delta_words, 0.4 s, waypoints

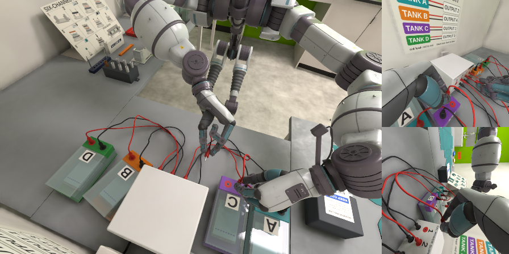R 78 467 287, -28 58 -77, 94 1 -34, 0, tips 21 43 153, 24 70 155, 9 56 78. L 168 482 184, -38 82 44, 74 -1 67, 0, tips 22 -46 153, 24 -73 155, 9 -56 79. Base. Camera 632, 3 78 62, 100 -4 0

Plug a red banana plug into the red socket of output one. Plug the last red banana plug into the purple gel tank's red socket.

R left 8 down 43 near 22 tipaway 0t501506498i501494498m500500500 L down 1 away 1t502494499i501506499m500500500 B500500500
